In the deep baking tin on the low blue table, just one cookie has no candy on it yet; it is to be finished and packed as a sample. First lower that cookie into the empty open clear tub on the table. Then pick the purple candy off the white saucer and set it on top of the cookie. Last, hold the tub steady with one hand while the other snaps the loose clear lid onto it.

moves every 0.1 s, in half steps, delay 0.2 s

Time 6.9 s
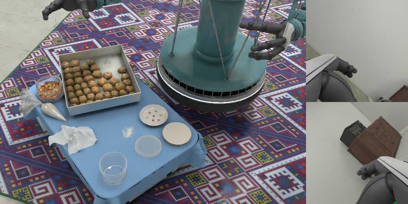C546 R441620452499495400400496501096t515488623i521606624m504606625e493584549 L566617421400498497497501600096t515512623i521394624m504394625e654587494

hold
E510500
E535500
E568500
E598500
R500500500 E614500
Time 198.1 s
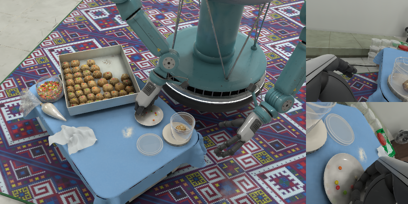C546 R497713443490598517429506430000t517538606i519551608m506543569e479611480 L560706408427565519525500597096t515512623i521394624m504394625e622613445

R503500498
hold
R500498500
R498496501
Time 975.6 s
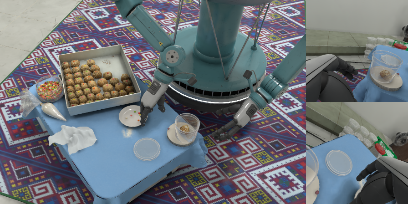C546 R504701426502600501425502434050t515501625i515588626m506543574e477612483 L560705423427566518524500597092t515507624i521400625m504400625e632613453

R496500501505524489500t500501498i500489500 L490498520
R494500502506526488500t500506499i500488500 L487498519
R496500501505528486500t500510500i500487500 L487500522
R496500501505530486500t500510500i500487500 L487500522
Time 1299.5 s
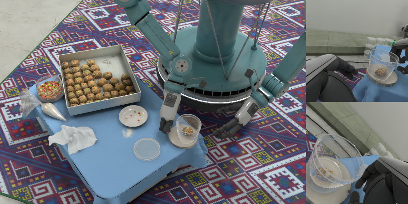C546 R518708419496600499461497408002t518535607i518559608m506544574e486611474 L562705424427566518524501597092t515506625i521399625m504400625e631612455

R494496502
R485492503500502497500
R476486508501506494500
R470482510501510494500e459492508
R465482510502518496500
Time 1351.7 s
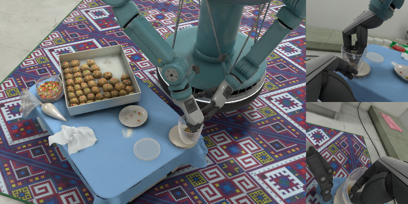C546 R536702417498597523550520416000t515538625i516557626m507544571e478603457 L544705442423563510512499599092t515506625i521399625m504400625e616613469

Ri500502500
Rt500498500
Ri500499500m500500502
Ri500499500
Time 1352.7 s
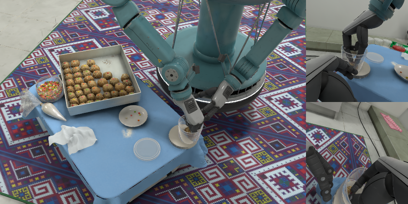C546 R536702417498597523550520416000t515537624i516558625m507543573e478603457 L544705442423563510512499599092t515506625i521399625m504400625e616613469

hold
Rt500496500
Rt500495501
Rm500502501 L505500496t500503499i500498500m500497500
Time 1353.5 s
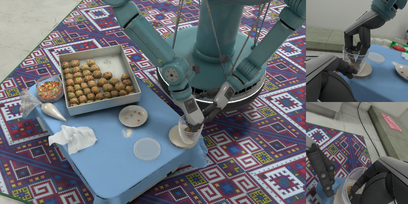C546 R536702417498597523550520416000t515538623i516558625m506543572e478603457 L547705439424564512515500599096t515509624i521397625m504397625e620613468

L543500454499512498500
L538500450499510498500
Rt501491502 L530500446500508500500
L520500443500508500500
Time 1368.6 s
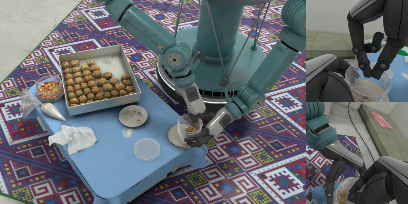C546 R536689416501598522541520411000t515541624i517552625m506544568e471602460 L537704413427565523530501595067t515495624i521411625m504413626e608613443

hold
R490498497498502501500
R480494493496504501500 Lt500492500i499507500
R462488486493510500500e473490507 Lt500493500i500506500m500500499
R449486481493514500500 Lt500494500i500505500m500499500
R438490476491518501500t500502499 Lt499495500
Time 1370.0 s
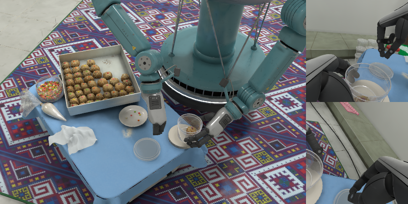C546 R506695403501600504507504400000t515540624i517552625m506544568e465603470 L537704413427565523530500595069t515495624i521411625m504412626e607612443

R476518491494510502500 Lt501496500i500504500
R488508494
Rt500503499
R500500500
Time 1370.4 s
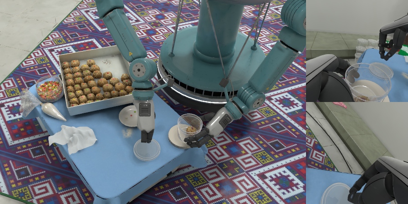C546 R500699400500600500499500400000t515540624i517552625m506544568e468605472 L537704413427565523530500595069t515496624i521411625m504412626e607612443

hold
Rt501503499
Rt500497501i500505502m500499505
Rt500481503i500521503m499501523
Rt499467503i501540502m498520547
Rt501457500i504546497m498555551
Rt501465497i504534496m499555535
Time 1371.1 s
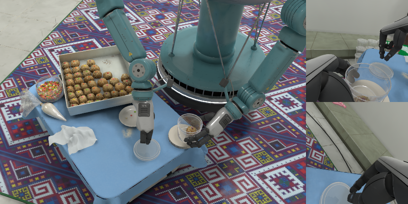C546 R500699400500600500499500400006t514532626i517563628m506542581e468605472 L537704413427565523530500595069t515496624i521411625m504412626e607612443

Rm500540512
Rt500487497i501510497m500517500
Rm500511499
hold
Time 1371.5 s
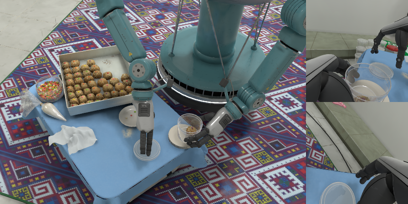C546 R500699400500600500499500400091t515493624i521599626m504597626e468605472 L537704413427565523530500595069t515496624i521411625m504412626e607612443

Ri500502499m500505500
Rt500501500
R500504500t500502501i500499501m500498501 Lt500497500i500502500
R503512500500502500500i500498501m500498500e508502494 Lt500499500i500501500
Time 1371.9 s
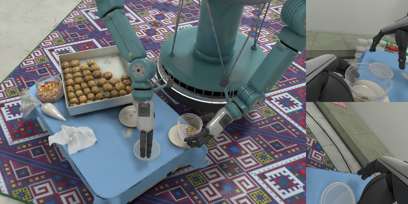C546 R500699400500600500499500400096t515487623i521606624m504606625e468605472 L537704413427565523530500595069t515496624i521411625m504412626e607612443

R503516500i500498501 Lt500501500i500499500m500499500
Lt500502500i500499500m500498500
R498510501498500501500 Lt500503500i500498500m500497500
R501520502 Lt500503500i500497500m500496500
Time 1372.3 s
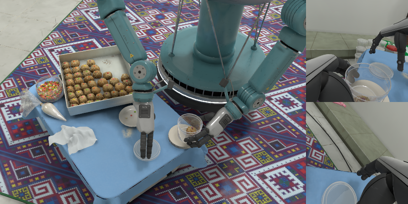C546 R500701400500600500498500400096t515489623i521604625m504604625e470606471 L537704413427565523530500595071t515497624i521410625m504412626e607613443

R504526502497500500500 Lt500503500i500496500m500496500
R503520500
R501516502 L500500500501500502500i500499500
R500514503 L502500499502500503500
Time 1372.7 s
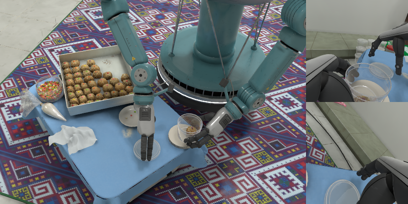C546 R501705401500600498498498400096t515489623i521604625m504605625e474608471 L537704413427565523530500595078t515500624i521406625m504407626e607613443

R501512502 L502500499501500504500
R500512500 L503500500501502504500
R499512498 L502500499
R500512500 L502500499501500502500
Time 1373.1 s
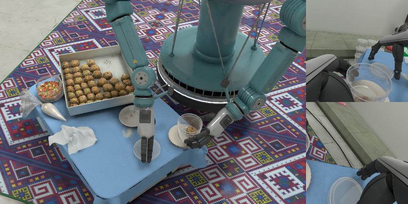C546 R501708401500600498498498400096t515489623i521604625m504605625e477608471 L537704413426563524531500595079t515501624i521406625m504407626e604612442

R502510499 L500500500
R500508500
R500506500
R500504500 L500500500
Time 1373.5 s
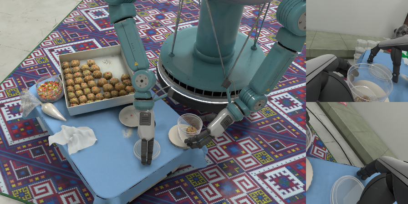C546 R501710401500600498498498400096t515489623i521604625m504605625e480609470 L538704413425562524531500595079t515501624i521406625m504407626e603612441

hold
hold
hold
hold
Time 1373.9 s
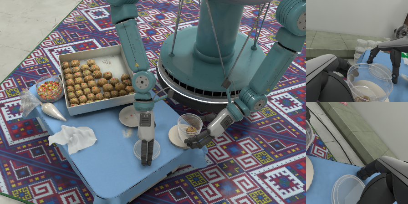C546 R501711401500600498498498400096t515489623i521604625m504605625e481609469 L538704413425562524531500595079t515501624i521406625m504407626e603612441

hold
Rt500505501i500498500m500498500
Rt500511501i500493501m500492500
Rt500515501i500488500m500487500
R500502500t500511500i500488500m500487500
Rt500504501i500499500m500500501
Rt500505501i500500501
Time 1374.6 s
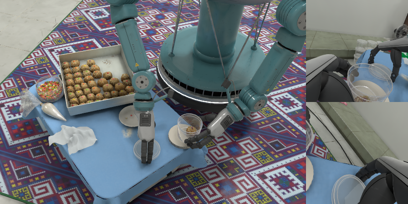C546 R501711401500600498498498400083t515497624i521595625m504595625e481609469 L538704413425562524531500595079t515501624i521406625m504407626e603612441

Rm500502500
Rt500508501i500496501m500498500
hold
hold
Lt500494500i500506500m500504499
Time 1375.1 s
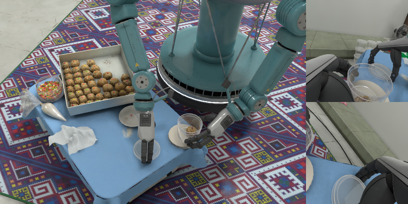C546 R501711401500600498498498400084t515497624i521596626m504597625e481609469 L538704413425562524531500595079t515501624i521406625m504407626e603612441

R498502501498500501500 Lt500488500i500512500m500510499
Lt500496501i500503501m500501500
Lt501494501i500503501m500500501
R500500500 Lm500498500
Lt501494500i499505500m500501500
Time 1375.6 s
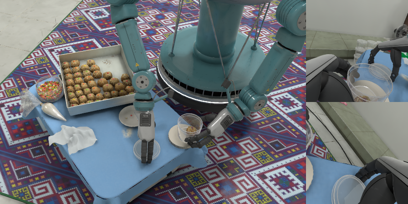C546 R501711401500600498498498400084t515497624i521595626m504596625e481609469 L538704413425562524531500595070t515496624i522410625m504412625e603612441

R500498500 Lt500495500
R500496500 Li499506500
R500494500 Li500505500
R500494500
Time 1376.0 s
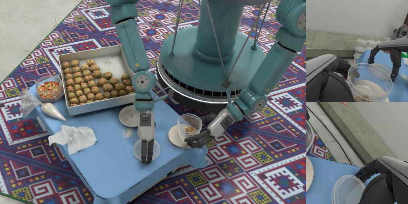C546 R501711401500600498498498400083t515498624i521596626m504596625e480609470 L538704413425562524531500595069t515495625i521410626m504411625e603612441

R500492500
R501492502
R500494500
hold
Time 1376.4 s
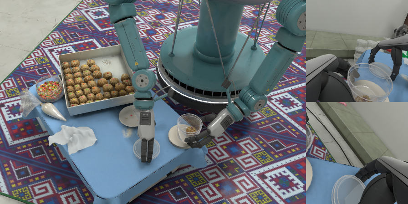C546 R501709401500600498498498400083t515498624i521596626m504596625e478609471 L538704413425562524531500595069t515495625i521411625m504412625e603612441

R500500500
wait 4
R502498499
hold
hold
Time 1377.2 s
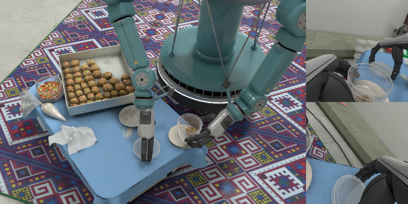C546 R501709401500600498498498400083t515498624i521596626m504596625e478609471 L538704413425562524531500595069t515495625i521411625m504412625e603612441

hold
R499490498
R499476498
R500456500
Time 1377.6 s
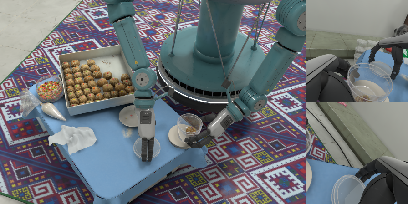C546 R501708401500600498498498400083t515498624i521596626m504596625e477608471 L538704413425562524531500595069t515495625i521411625m504412625e603612441

R501440502e444482511
R511430505500506500500e448482513
R524430509502514499500e469490518
R542446517502524499500e503506520
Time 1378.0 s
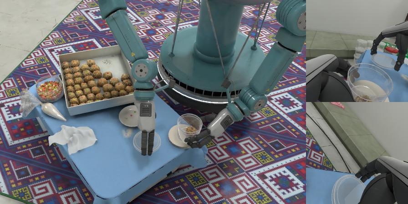C546 R502696401499600497496497400083t515498624i521596626m504596625e467605474 L537704413425562524531500595069t515495625i521411625m504412625e604612441

R554462520500534500500e533520521
R567478523500538500500e557528518 Le488498497
R570488525500536500500
R574496527500532500500
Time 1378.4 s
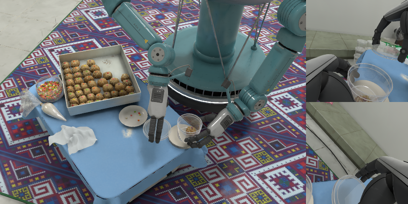C546 R512687405500600498474498403083t515498624i521596626m504596625e472608478 L538704413425562524531500595069t515495625i522411625m504412625e603612441

R574502527500528500500
R572504527500524500500
R565506524500518500500
R550506518500512500500
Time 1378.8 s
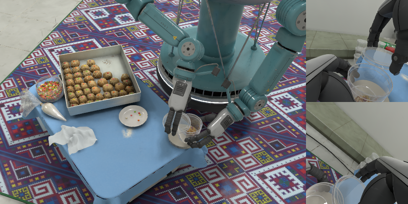C546 R528687411500600498454498411083t515498624i521596626m504596625e488613480 L538704413425562524531500595069t515495625i522411625m504412625e603612441

R533504511500508500500
R516502505
hold
hold
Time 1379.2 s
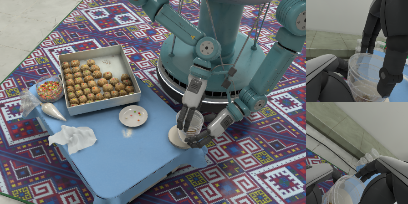C546 R535687413499600498448498414083t515498624i521596626m504596625e497614481 L538704413425562524531500595069t515495625i522411625m504412625e603612441

Lt499493500i500506500m500501500
Lt499490500i500508500m500502500
Lt499489500
Lt500489500i499509500m500502500
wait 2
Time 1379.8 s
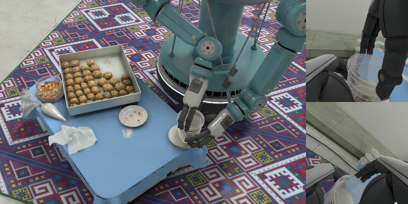C546 R535688413500600498448498414083t515498624i521596626m504596625e497614481 L538704413425562524531500595067t514494625i522411625m504413625e603612441

R500502500
R500506500
R500508500t501507501i499496500m501498500e499500491
R498508501
R498508501501500502500
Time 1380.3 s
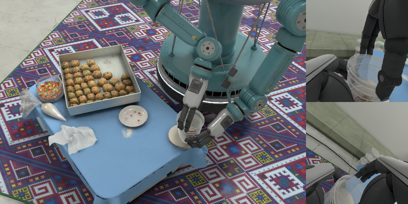C546 R535688413500600498448498414083t515498624i521596626m504596625e497614480 L538704413425562524531500595067t514494625i521411625m504413625e603612441

R500506500
R500504500
R500504500
hold
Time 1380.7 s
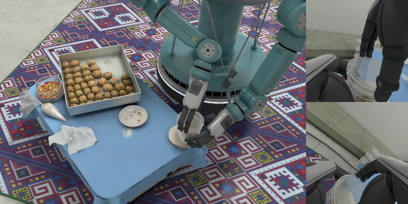C546 R535690414499600499449498414083t515498625i521596625m505597625e497614480 L538704413425562524531500595067t514494625i521411625m504413625e603612441

hold
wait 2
R500502500
hold
R500502500
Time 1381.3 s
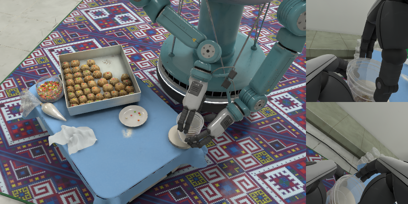C546 R535690414499600499448498414083t515498625i521596625m505597625e497613480 L538704413425562524531500595067t514494625i521411625m504413625e603612441

R500502500t499507501
hold
R500502500
hold
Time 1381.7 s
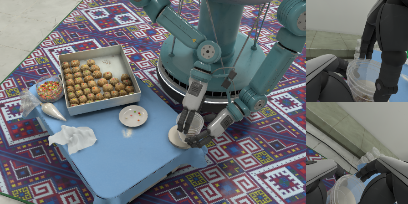C546 R535691414499600498448498414083t515498625i521596625m505597625e497613479 L538704413425562524531500595067t514494625i521411625m504413625e603612441

R500504500
hold
R499502498
R499502498
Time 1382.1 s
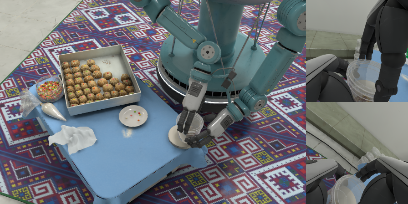C546 R535691414499600498449498414083t515498625i521596625m505597625e497613479 L538704413425562524531500595067t514494625i521411625m504413625e603612441

hold
R500502500
R500502500
R500504500
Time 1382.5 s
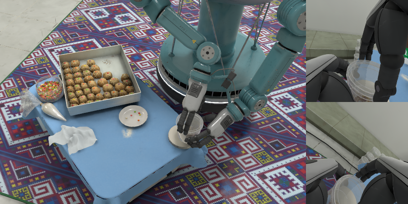C546 R535692413499600498449498414083t515498625i521596625m505597625e498613479 L538704413425562524531500595067t514494625i521411625m504413625e603612441

hold
R500502500
R500502500
hold
R500504500
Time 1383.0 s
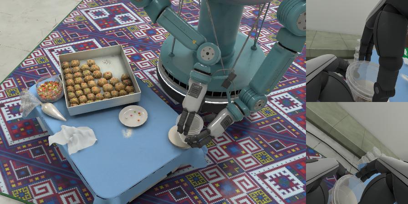C546 R535692413499600498449498414083t515498625i521596625m505597625e498613479 L538704413425562524531500595067t514494625i521411625m504413625e603612441

hold
R500500500
Rt501507501i500496501m499497500
hold
hold
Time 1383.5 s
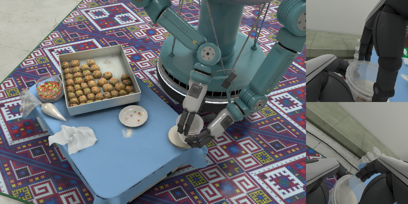C546 R535692413499600498449498414083t515498625i521596625m504597625e498613479 L538704413425562524531500595067t514494625i521411625m504413625e603612441

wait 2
Rt501506500m500498500
Rt500503500i500498500m500499500
Rt500499500i500501500m500501500
Lt502489500
Rt500498500i500502500m500502500
Rt500498500i500502500m500503500
Rt500496500i500504500m500504500
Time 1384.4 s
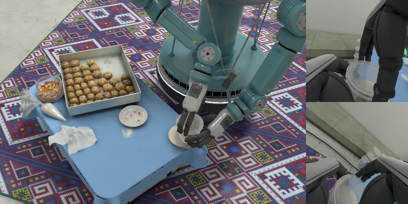C546 R535692413499600498449498414086t515497624i521597626m504598625e498613479 L538704413425562524531500595067t515494625i521411625m504413625e603612441

R500500500m500504500
Ri500502500
Rt500499500
hold
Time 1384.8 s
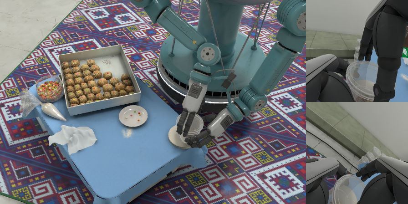C546 R535693413499600499449498414094t515492624i521602625m504602625e498613479 L538704413425562524531500595067t515494625i521411625m504413625e603612441

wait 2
R500496500i500501500
R500490500
R499484498500504500500
R497478500502508499500 Lt500490500i500509500
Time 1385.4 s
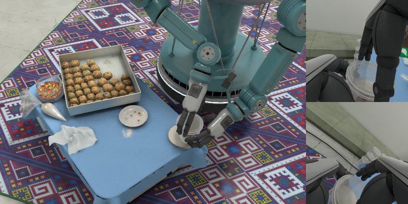C546 R535692413499600498449498414096t515492624i521603625m504602625e498613479 L538704413425562524531500595067t515494625i521411625m504413625e603612441

R497478500502510499500
R497482500502510499500
R500490500500506500500
hold
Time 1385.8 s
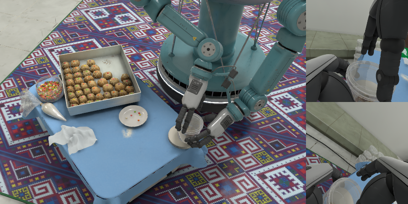C546 R535687413500600499443499418096t515492624i521603625m504602625e498614480 L538704413425562524531500595067t514494625i522411625m504413625e603612441

hold
hold
R502500499t500502500i500499500m500498500
R503498498t500508500i500494500m500492500
Rt500512500i500490500m500488500
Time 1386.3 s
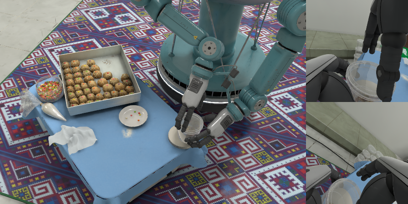C546 R535687413499600499442499418095t515492624i521602625m504602625e498614480 L538704413425562524531500595067t514494625i522411625m504413625e603612441

Rt500511500m500488500
Rt500511500i500491499m500488500
Rt500512500i500489500m500488500
Rt500510500i500488500m500490500
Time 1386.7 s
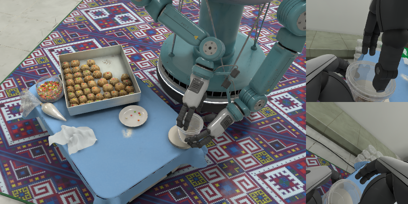C546 R535687413499600499442499418070t515505625i521591625m504588625e498614480 L538704413425562524531500595067t514494625i522411625m504413625e603612441

Rt500503500i500495500m500495500
Rt500502500i500495500m500497500
Rt500502500i500498500
Rt501511498i500492499m500496499
Rt500500499i500499500m500499500
